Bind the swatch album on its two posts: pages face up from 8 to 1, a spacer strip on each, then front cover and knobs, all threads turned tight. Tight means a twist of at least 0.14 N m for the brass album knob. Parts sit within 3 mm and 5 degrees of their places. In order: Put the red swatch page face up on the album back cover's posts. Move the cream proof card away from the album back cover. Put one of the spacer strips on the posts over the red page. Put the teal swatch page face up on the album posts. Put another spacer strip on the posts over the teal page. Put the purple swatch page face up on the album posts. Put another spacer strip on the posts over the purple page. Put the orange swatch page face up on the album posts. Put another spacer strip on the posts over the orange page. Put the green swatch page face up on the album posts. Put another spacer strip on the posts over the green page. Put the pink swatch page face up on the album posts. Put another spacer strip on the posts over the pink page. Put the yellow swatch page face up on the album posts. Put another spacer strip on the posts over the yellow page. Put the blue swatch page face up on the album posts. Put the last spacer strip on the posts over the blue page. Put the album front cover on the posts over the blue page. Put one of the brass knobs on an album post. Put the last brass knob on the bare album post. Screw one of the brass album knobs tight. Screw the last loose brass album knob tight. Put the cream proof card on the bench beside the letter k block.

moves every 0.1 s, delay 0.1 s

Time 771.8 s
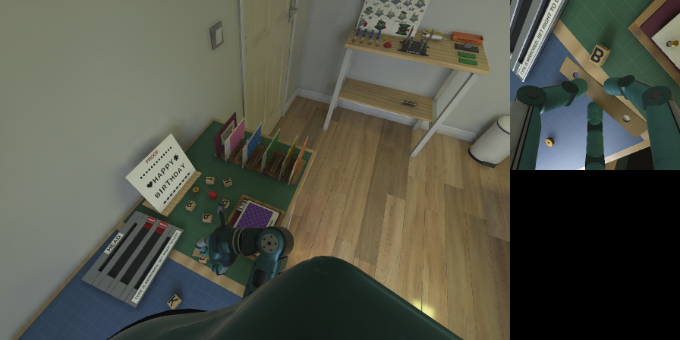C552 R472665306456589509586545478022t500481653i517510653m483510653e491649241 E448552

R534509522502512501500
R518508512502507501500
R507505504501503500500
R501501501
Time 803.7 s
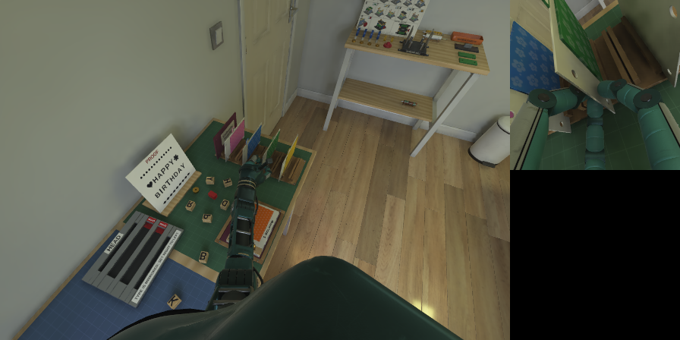C552 R504676394533549581522579443005t500490653i510506653m491505653e489640276 E448552

R500500500t500510494i487492491m513492491
Rt500521486i474485479m526485478
R499495498t500523485i471483475m528484475
R497490494i472484477m527484477
R493484485t500520487m526485478
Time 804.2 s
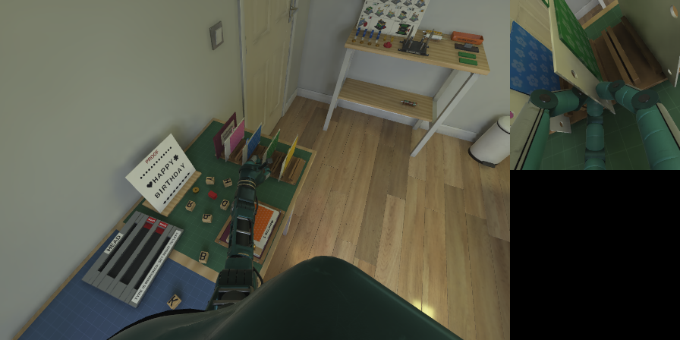C552 R504676394533549580522579443000t500493651i508505652m494503652e489640275 E448552

R489479476m527485477
R488477469498495494500
R489478466496489486500t500521486i472484476m528484476
R492480464495486481500t500524484i468482472m531482472
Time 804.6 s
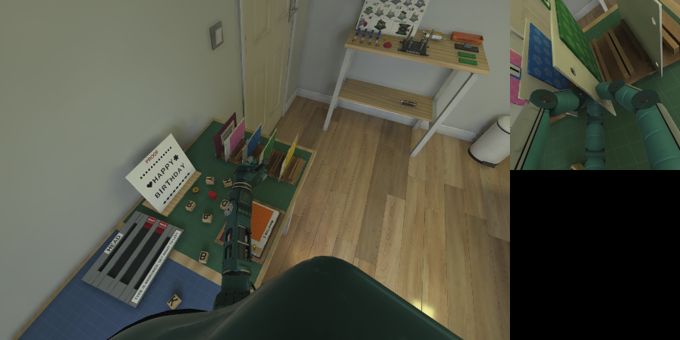C552 R500668386532550581525578442000t500493651i508505652m495503652e489645263 E448552

R493482463493486479500t500527481i465480468m534481467
R493483461490486476500t500528479i464479465m535480464
R492484458488487473500i464479464
R491486456486489471500
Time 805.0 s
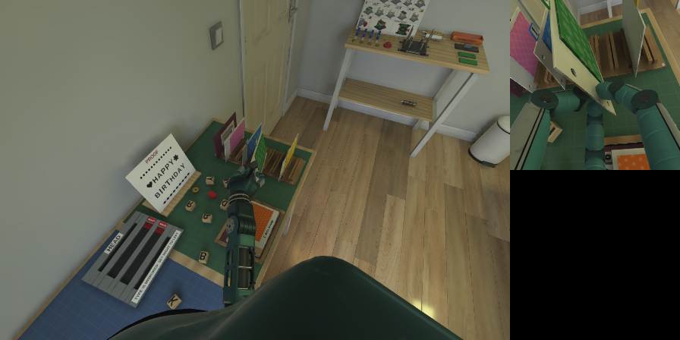C552 R497661370531549582558559443000t500494650i508505652m495503651e489648247 E448552

R491489457484492469500
R492493457482496469500
R492496456481498469500
R493500454481500469500
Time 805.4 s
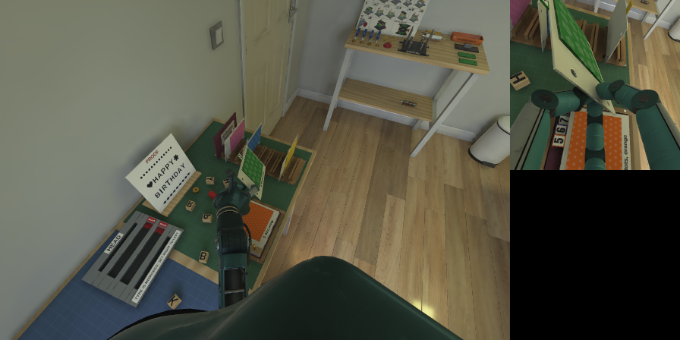C551 R494656351543550575581515444000t500494650i508505652m495503651e490649235 E448552

R495503453481500469500
R495508453480501470500
R496514455479501471500
R496515466482501477500
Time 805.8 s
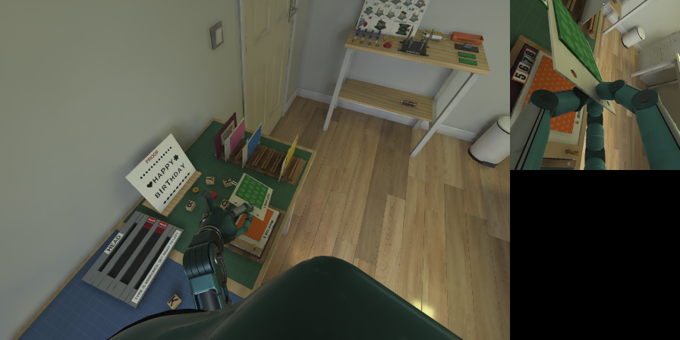C551 R493657331564545562577463447000t500494650i508505652m495503651e493648229 E448552

R497514480487501485500
R497509492493501493500t500527480i465480466m535480465
Rt500522485i470483474m529483473
Rt500519488i473484478m526485478
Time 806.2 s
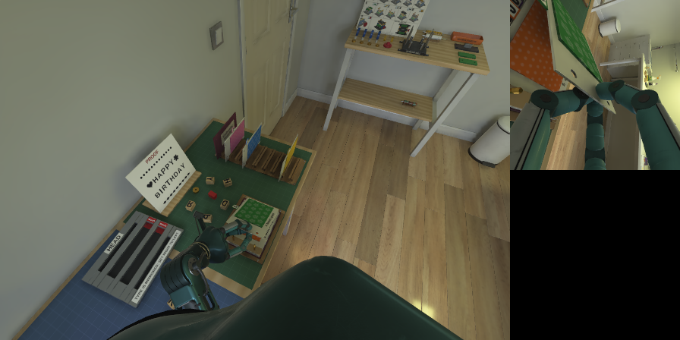C552 R493662321575539553564437456000t500494650i508505652m495503651e495648229 E448552

hold
Rt500520487m527485477
R500505501
R499511501
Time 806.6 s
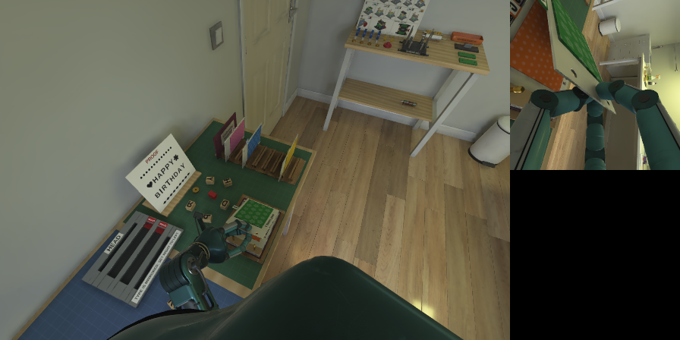C551 R492662321576539553564437456000t500494651i508505652m495503652e495648230 E448552

R499511500499500501500
R499507498498501503500
R499506497497502505500
R498507497495503508500
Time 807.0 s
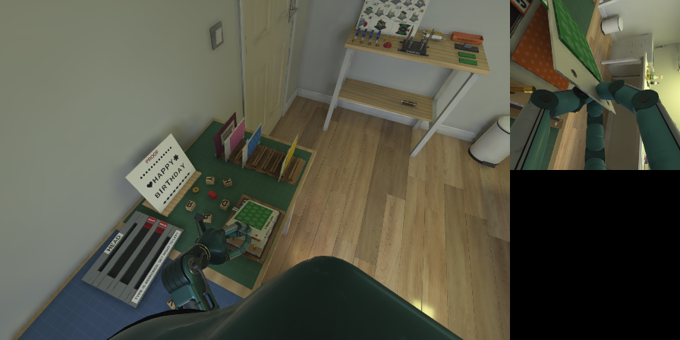C552 R492666320575541552564437456000t500494651i508505652m495503652e495648229 E448552

R497509496492503509500
R497511496489502509500
R498514496487500508500
R499514496485498508500
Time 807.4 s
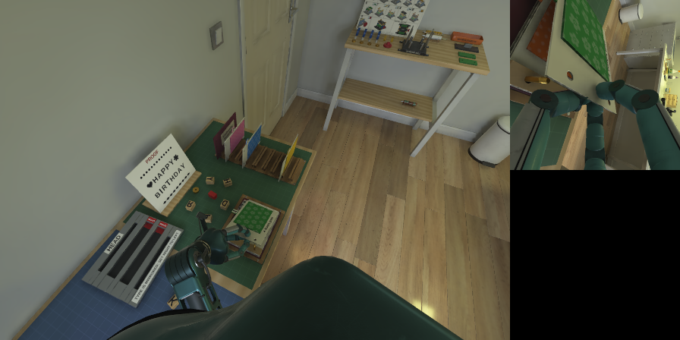C551 R491670319571555544570440461000t500494651i508505652m494503652e493648232 E448552

R499511497488498506500t500522485i469482474m529483473
Rt500525482i464479469m533481468
Rt500528479i461477464m535480464
Rm535480463
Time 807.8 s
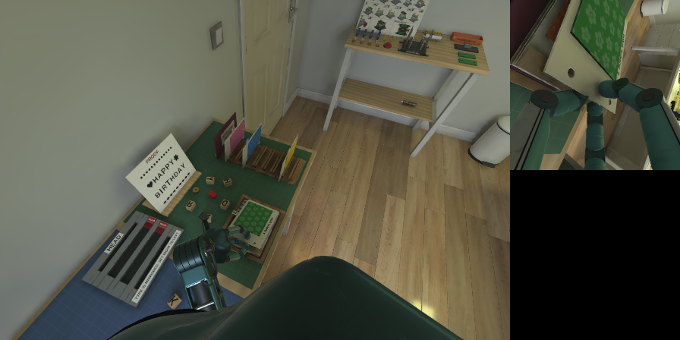C551 R491674318567564538574440469001t500494651i511507652m495503652e491649234 E448552

hold
hold
R500505497497500502500
R499506496498499501500
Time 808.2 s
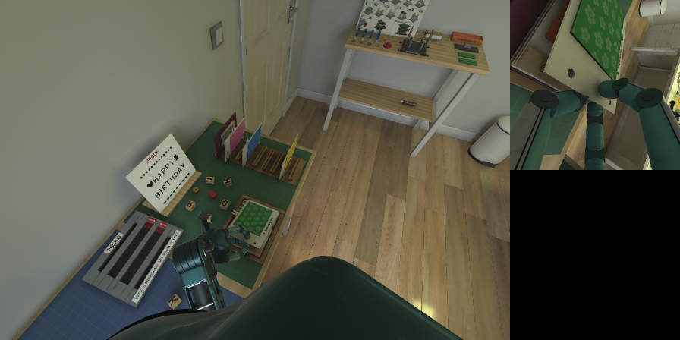C551 R491674318567563538574440469000t500494651i511507652m495503652e491649234 E448552

R499507496499500501500
R499508497499500501500
R499510497500500500500
R499512498502500500500
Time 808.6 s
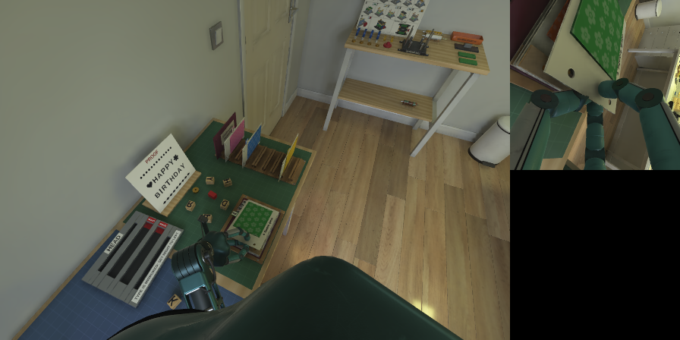C551 R490676317568561541573440467000t500494651i511507652m495503652e493648232 E448552

R500511498501500500500
hold
hold
hold
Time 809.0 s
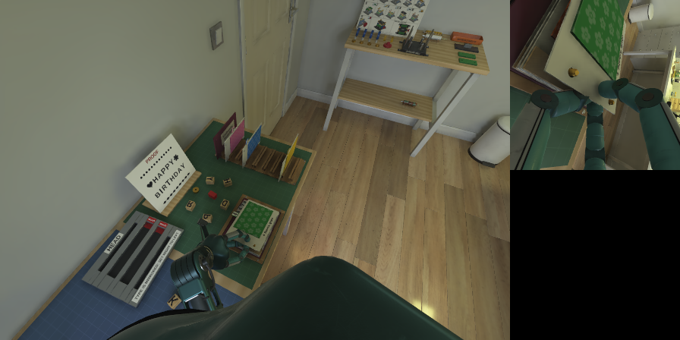C551 R490678317569557544572440465000t500494650i511507652m495503652e494648229 E448552

hold
R500508498499501501500
R499511498501501499500m535480464
Rt500520486i468482475m527484475
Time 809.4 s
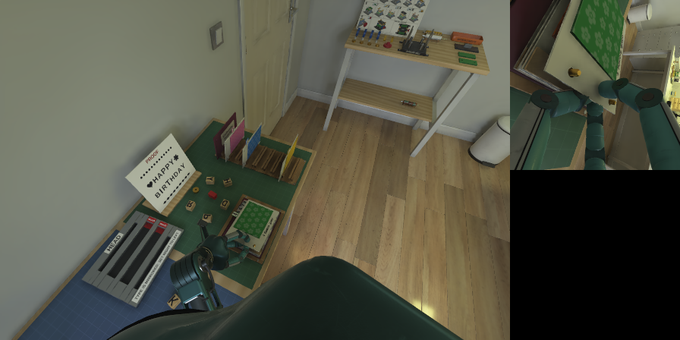C551 R490679317570555545571440463000t500494650i511507652m495503652e495648229 E448552

R500508498t500504496i486492492m509495492
Rt500492502i500500499m494504500
Rt500490502i502501500m492505500
Rm493504501
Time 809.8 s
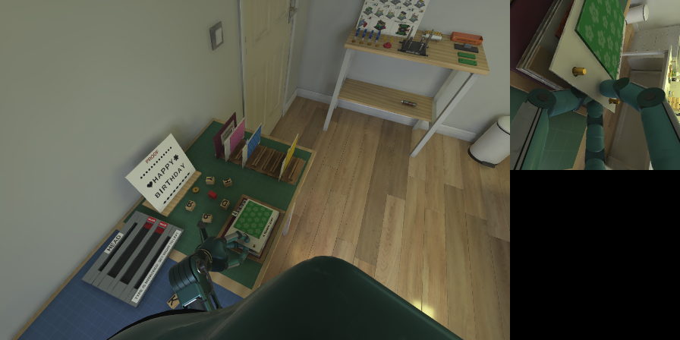C551 R490680317571555545571440462006t500491651i514508652m493504651e495648228 E448552

R500501500m494503501
Rt500493503m496502501
Rt500492503
R499501498t500492503m500500501
